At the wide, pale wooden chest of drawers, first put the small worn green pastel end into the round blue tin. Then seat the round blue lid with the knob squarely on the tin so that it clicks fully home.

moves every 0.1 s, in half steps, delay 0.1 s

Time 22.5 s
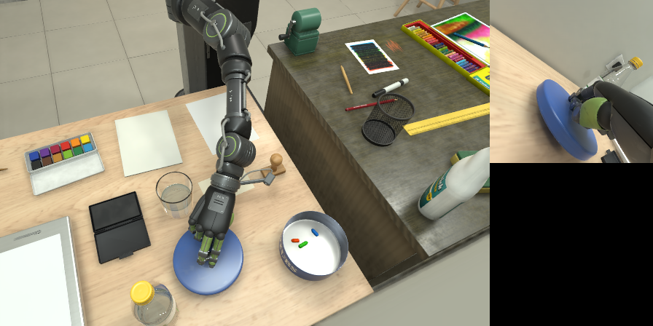C556 R492667305482592466476463410002t527574595i528591612m506593614r488547555l475546551e496616419

R500428502m503497500
R500448502t502511487i499494501
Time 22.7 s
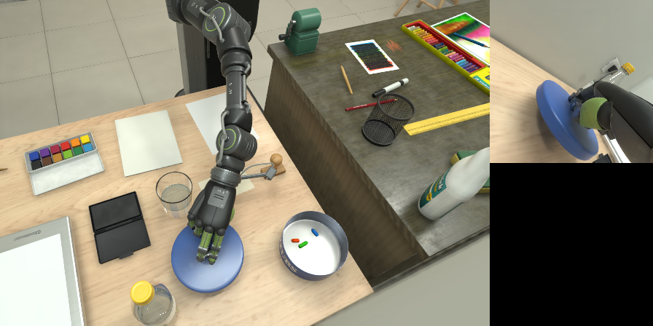C556 R492661305482592466476462410002t526574595i529591612m506594614r488547555l475546551e496612419

hold
hold
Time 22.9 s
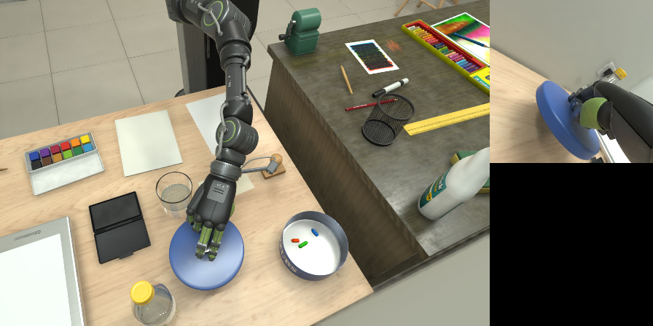C556 R492656305482592466476463410003t526574595i529591612m506594614r488547555l475546551e495609420

Rm502496500
R502496502m502496500
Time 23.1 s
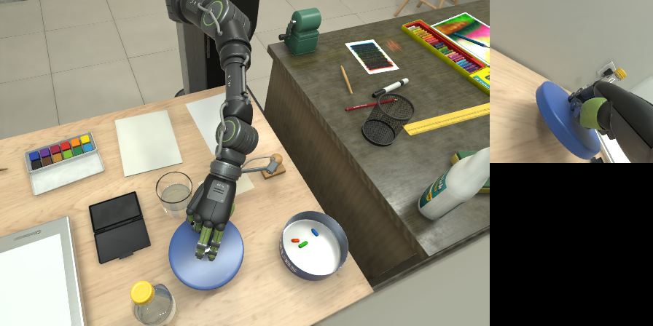C556 R492656305482592466476463410003t526574595i529591612m506595614r488547555l475546551e495609420

hold
R525488507498490500500
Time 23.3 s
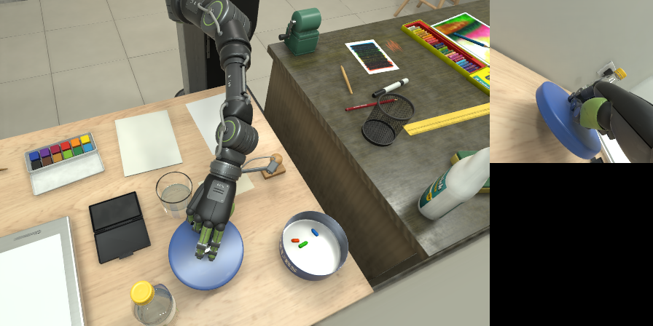C556 R492656305482592466476463410003t526574595i529591612m506595614r488547555l475546551e495609420

R555476513494478499500
R585472516490468499500
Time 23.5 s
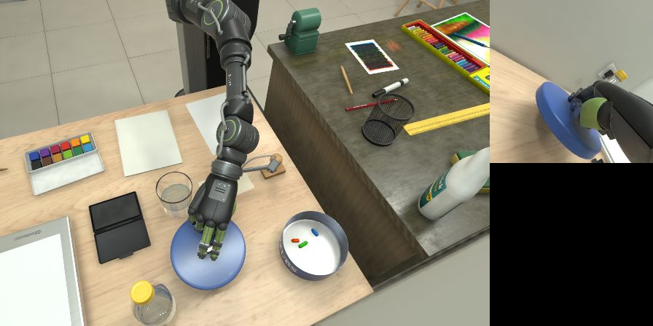C556 R494655305483592465479462410003t526574595i529591612m506595614r488547555l475546551e495608420

R598478520490464499500
R607490519492464497500
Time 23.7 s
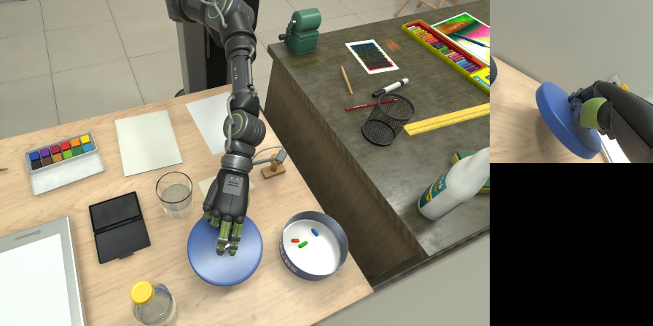C556 R503653306487591460489459409003t526574595i529591612m506595614r488547555l475546551e497606423

R611494519492464497500
R611496519490466497500
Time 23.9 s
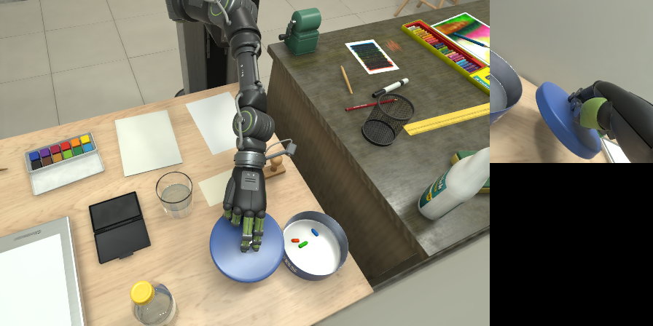C556 R513652308493590457500457410003t526574595i529591612m506595614r488547555l475546551e499604425

R610496521490466497500
R608500521490466497500m503496500
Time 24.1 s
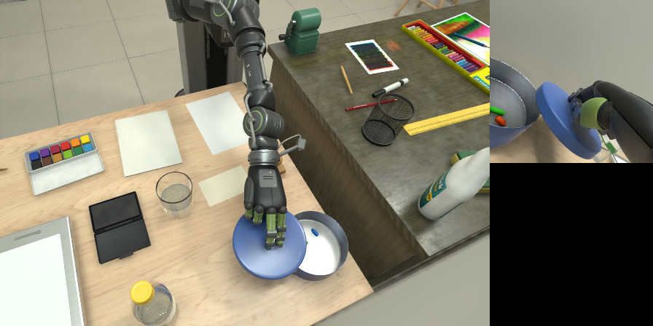C556 R524652310499589454509454412003t526574595i529591612m506595614r488547555l475546551e500604426

R603506518492466497500
R587516516492472499500i498495501
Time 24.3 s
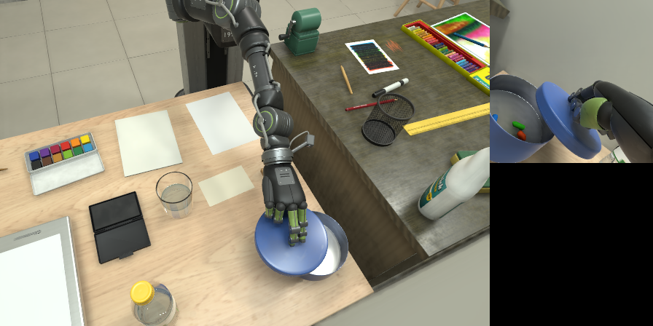C556 R534652311505587452519452415003t526574595i529591612m507595614r488547555l475546551e501605426

R567524512494478499500m502496500
R543520509496486500500
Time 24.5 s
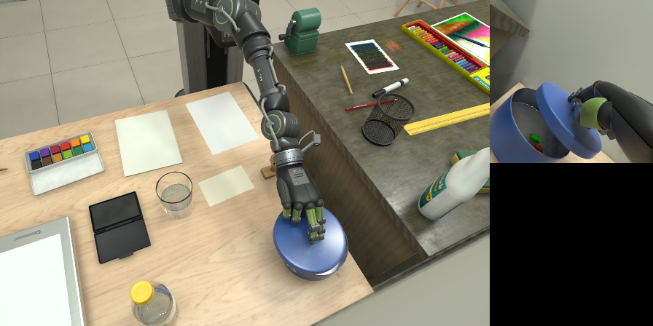C556 R542654312509586450526450418003t526574595i529591612m507596614r488547555l475546551e501607426

R520510504
R504500502
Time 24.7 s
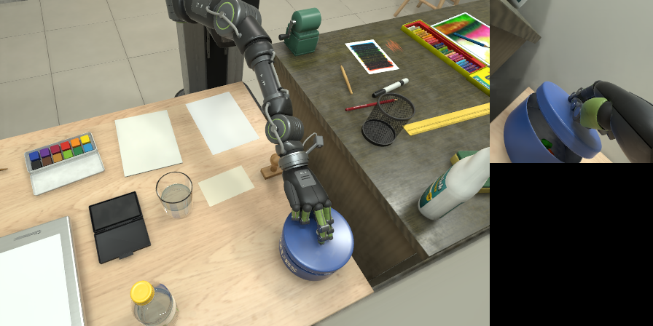C556 R546656313511586450530449419003t526574594i529591612m507596614r488547555l475546551e502610425

hold
Ri498495501
R500500502498500498500
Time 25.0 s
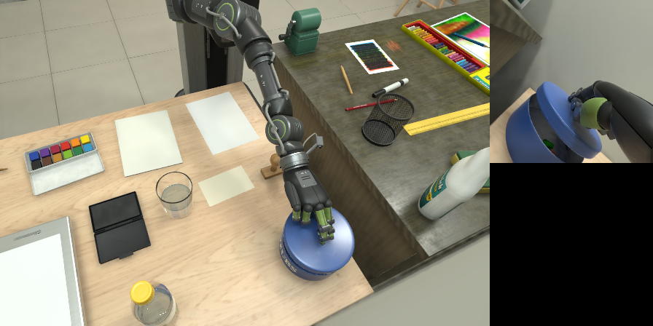C556 R546656313511586450530449419003t526574594i529591612m507596614r488547555l475546551e502610425

R500508500
R500518500498500498500
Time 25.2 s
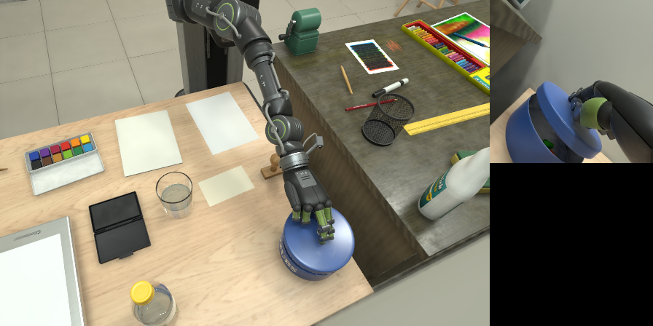C556 R546656313512586450530448420003t526575594i529591612m507596614r488547555l475546551e502610425

R500518500498500498500
R500514502i498495501
